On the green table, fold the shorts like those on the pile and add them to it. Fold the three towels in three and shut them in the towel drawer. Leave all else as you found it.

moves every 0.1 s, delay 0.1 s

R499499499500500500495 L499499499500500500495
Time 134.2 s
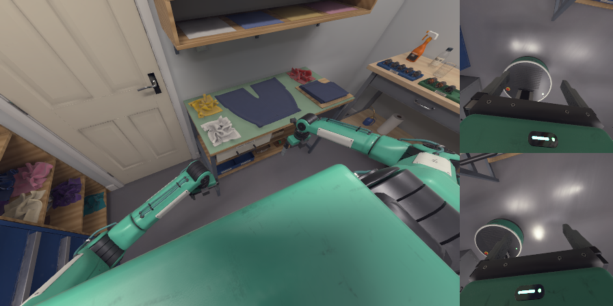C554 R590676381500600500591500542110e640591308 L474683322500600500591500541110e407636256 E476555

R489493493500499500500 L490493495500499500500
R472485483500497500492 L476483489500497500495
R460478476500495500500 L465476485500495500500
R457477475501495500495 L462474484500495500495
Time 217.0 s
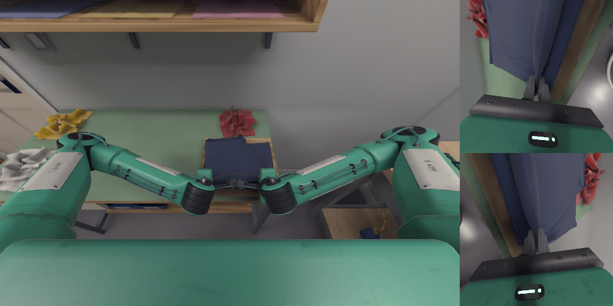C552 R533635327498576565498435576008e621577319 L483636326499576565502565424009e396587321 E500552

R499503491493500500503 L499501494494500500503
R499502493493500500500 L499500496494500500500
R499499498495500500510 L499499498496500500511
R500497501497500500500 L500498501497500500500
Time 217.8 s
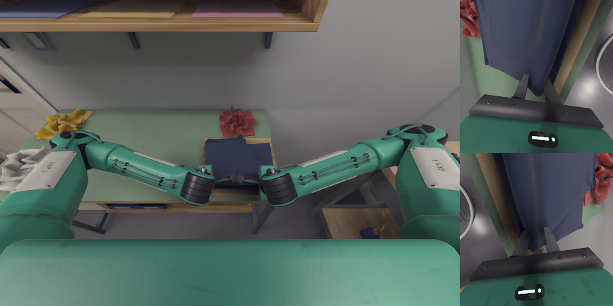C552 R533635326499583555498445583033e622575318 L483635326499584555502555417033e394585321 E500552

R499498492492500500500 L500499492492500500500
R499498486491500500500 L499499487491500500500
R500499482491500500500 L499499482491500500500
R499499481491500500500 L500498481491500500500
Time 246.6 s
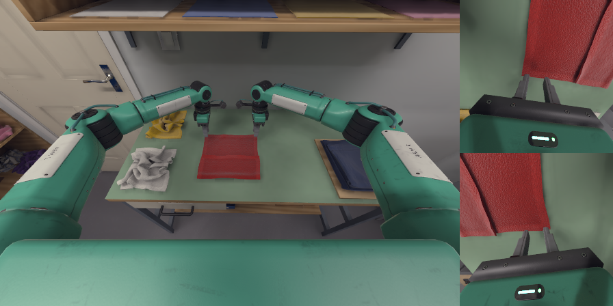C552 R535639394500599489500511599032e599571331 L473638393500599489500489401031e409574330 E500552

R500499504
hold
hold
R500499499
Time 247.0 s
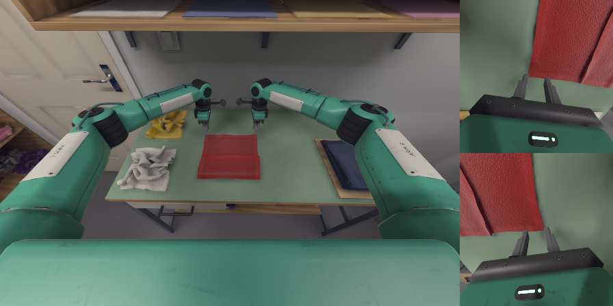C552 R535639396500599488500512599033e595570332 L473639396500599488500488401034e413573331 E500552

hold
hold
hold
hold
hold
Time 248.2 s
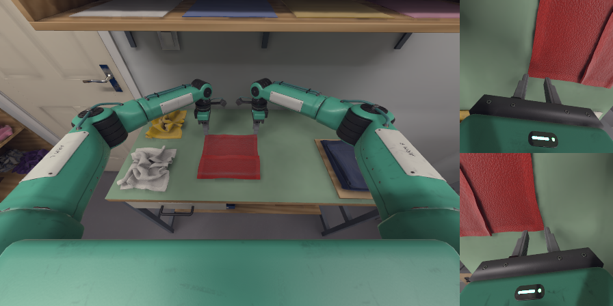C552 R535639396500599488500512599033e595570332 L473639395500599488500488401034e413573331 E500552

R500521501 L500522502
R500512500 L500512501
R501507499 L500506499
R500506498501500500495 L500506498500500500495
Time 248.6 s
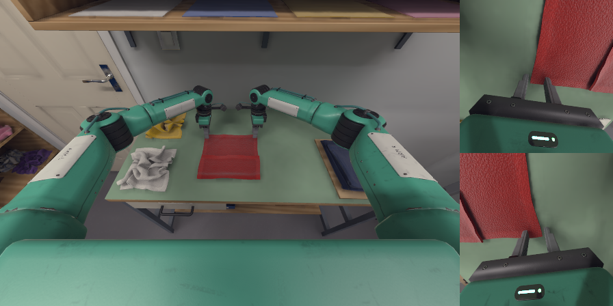C552 R535647397500599487500513599033e593575332 L473647397500599488500488401034e415577330 E500552

R500503497500500500500 L500504498
R500501497499500500494 L500502497499500500490
R500500497499500500493 L500502496
R500500497500500500492 L500502495499500500492
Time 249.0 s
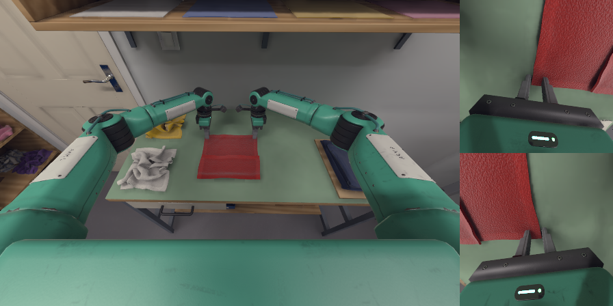C552 R535649397500599487500513599024e593576332 L473648397500599488500488401024e416578331 E500552

R500500496500500500500
R500500496499500500497 L499502495499500500496
R500500496 L499502494
R500500496499500500494 L499502495498500500495
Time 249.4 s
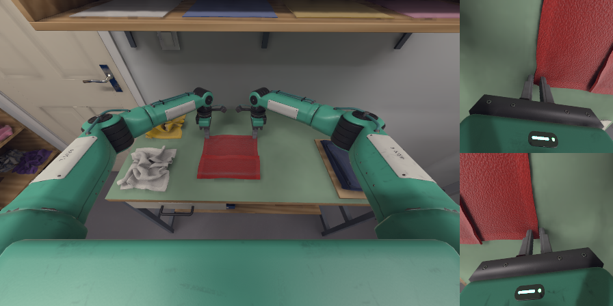C552 R535649396500599487500513599014e593576332 L473648396500599487500487401014e415578331 E500552

R500500495 L500501495
R500500495499500500497 L500502495499500500496
R500500496 L500502494
R500502495 L499502496499500500500
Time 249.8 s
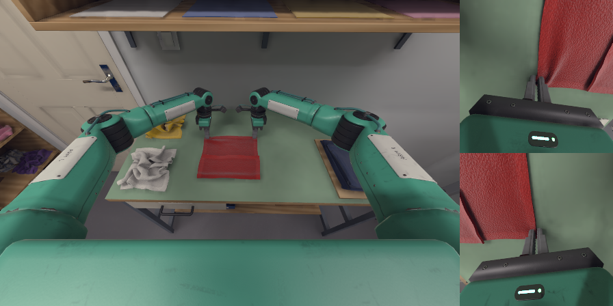C552 R535648395500599486500514599005e594576332 L473648395500599486500486401005e415579331 E500552

R500503495498500499500 L499502496
R500503494 L499502495
hold
hold
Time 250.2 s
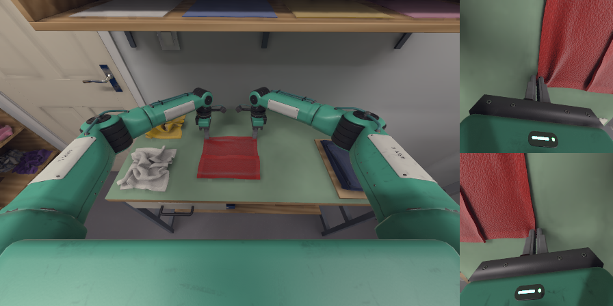C552 R535648394500599485500515599004e594576331 L473648394501599485500485401004e414579330 E500552

hold
hold
R499489494501500500500 L500488494500500501500
R499474491502500500500e510486500 L499474491502500501500
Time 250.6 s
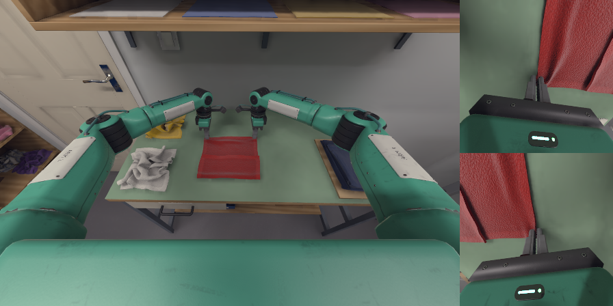C552 R535648394500599485500515599004e594576331 L473648394500599485500485401004e414579330 E500552

R500467488503500500500 L499466489503500500500e485484499
R500467486503500500500 L499468486503500500500e485484498
R499473484503500500500 L500472484503500500500
R500476483503500500500 L500476483503500500500
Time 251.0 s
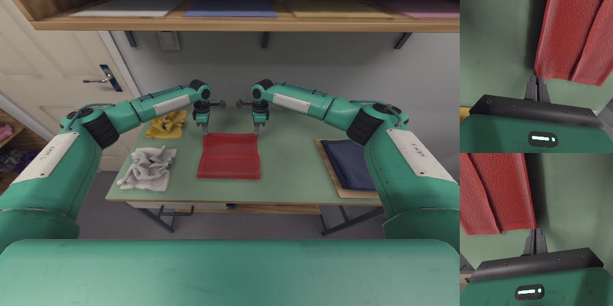C552 R535635389500599490500510599003e601569331 L473635389500599490500490401004e407573329 E500552

R500480479504500500500 L499479480505500500500
R499481475506500500500 L499482475506500500500
R499483470507500500500 L499483470507500500500
R499485467508500500500 L499485466507500499500
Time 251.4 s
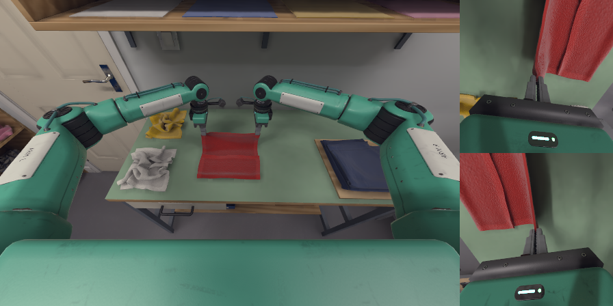C552 R535627380500600498500502600003e609565327 L473627379500600498500498400004e398569326 E500552

R499488465508500500500 L499488465508500500500e478494489
R499492465507500500500 L499493466508500500500
R499499468507500500500e515499491 L500498468508500500500
R499505470508500500500e512501492 L499505469508500500500
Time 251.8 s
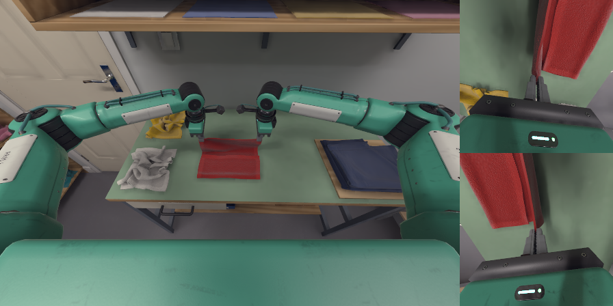C552 R534623366500600509500491600003e618563323 L472623366500599510500510401004e389567322 E500552

R499509471508500500500e512504492 L499510470508500500500
R499513471508499500500e509507493 L499512472508500500500
R499515473508500500500 L499514474508500500500
R499515477508500500500 L500515476508500500500
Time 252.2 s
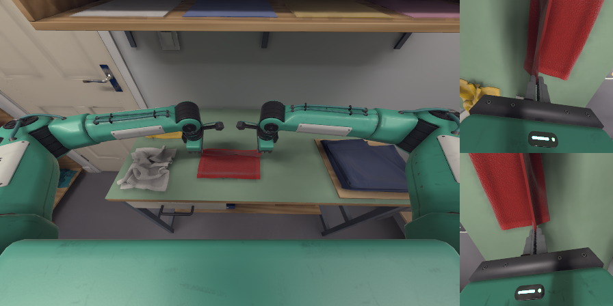C552 R534627354500598522500478598003e624564319 L472627354500597522500522403004e383569317 E500552

R499516479508500500500 L500516478508500500500
R500515481508500500500 L499515481507500500500
R500515482507500500500 L499515483507500500500
R499515484507500500500 L500516484507500500500
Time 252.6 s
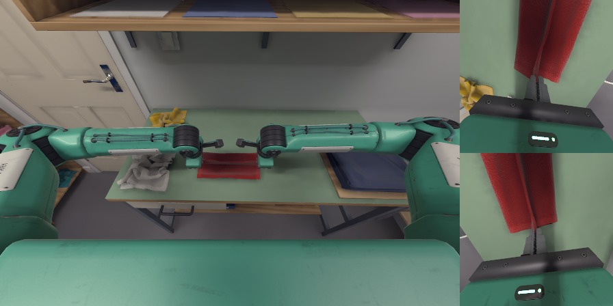C552 R534634345500594533500467594003e626569317 L472634345500594533500533406004e380574314 E500552

R499517486507500499500 L500516486507500500500
R500516488507500499500 L499516488506500500500
R500510492 L499510493504500500500
R500503497 L500503497
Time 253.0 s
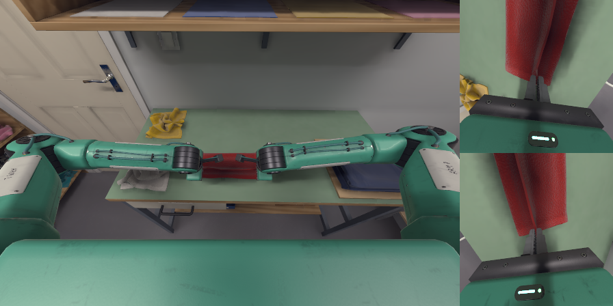C552 R534641340500591542500458591003e625575316 L472641340500591542500542409004e380580312 E500552

hold
hold
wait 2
R500501496499500500500 L500501496499500500500
R500502494498500500506 L500502494498500500505
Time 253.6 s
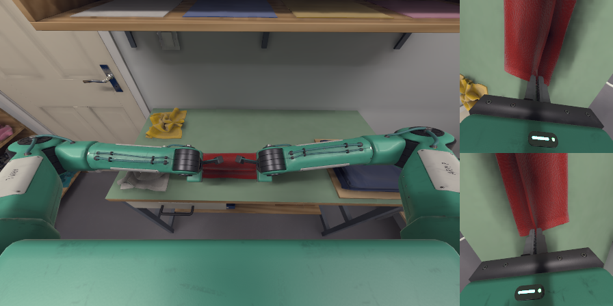C552 R534641340500591542500458591003e625576316 L472641340500591542500542409004e380581312 E500552

R500502494497500500500 L500502494496500500500
R500500496495500500512 L500500496495500500506
R500499498494500500500 L500499497494500500500
R500498498494500501519 L500498498494500500508
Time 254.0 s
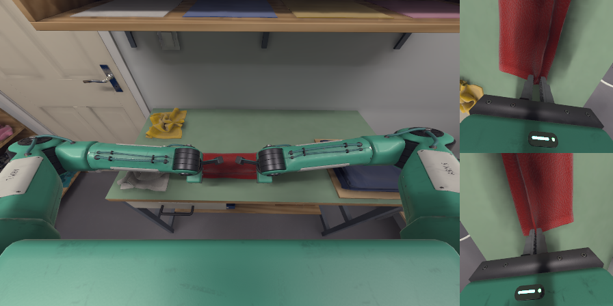C552 R534642338500593538500462593003e625576316 L472642338500593537500537407014e380581312 E500552

R500498498494500501500 L500499498494500500500e501494503
R500499497493500500500 L500499497494500500500
R499499494493500500500e498494503 L500499494493500500500
R499500491493500500500e498496502 L499500491492500500500
